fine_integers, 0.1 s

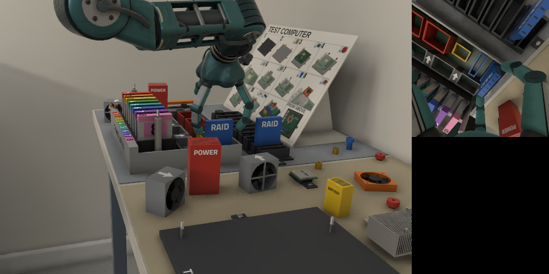R 375 217 87, -1 20 -98, 15 -97 -20, 131, tips 0 -116 131, 46 26 152, -45 26 153. Base. Camera 161 -608 331, 22 92 -32, 98 -22 3
37460,21665,8688,-29329,-2206,-113,13078,0,-11598,13104,4561,2634,15237,-4540,2621,15253,0,0,0

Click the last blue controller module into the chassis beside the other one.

37461,21669,10281,-29329,-2206,-113,13024,0,-11634,13166,4570,2593,15250,-4472,2613,15277,0,0,-2
